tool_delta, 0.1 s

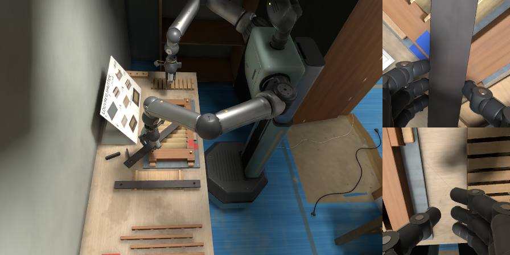R -22 1161 1195, 0 100 0, -6 0 100, 11, tips 0 -15 145, 23 14 147, 0 13 146, -23 13 147. L -101 1190 751, -3 100 3, 76 4 -65, 34, tips 0 26 145, 23 -25 147, 0 -26 146, -23 -26 146. Base. Camera 1289, 7 81 59, 100 -9 0

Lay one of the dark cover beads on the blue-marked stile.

R500500500500500500501t500500500i500500500m500500500r500500500 L527477500500499472485t500479493i500514496m500513497r500513497 B500500500
